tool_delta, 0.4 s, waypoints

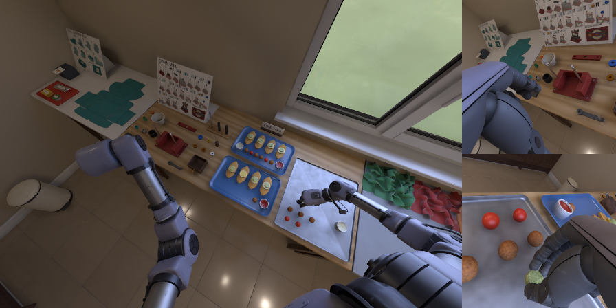R 403 874 165, 0 100 0, -100 0 -4, 17, tips 15 30 125, 22 62 126, 5 63 126, -12 41 61, -27 38 55. L -340 523 270, 0 100 0, 42 0 -91, 96, tips 15 12 123, 26 -105 124, 5 -106 125, -16 -106 122, -40 -102 103. Base. Camera 913, 0 88 48, 100 0 0

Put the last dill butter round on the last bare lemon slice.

R458569469500500500485t501506498i500497499m500497499r500500500l500500500 L500500500 B500500500
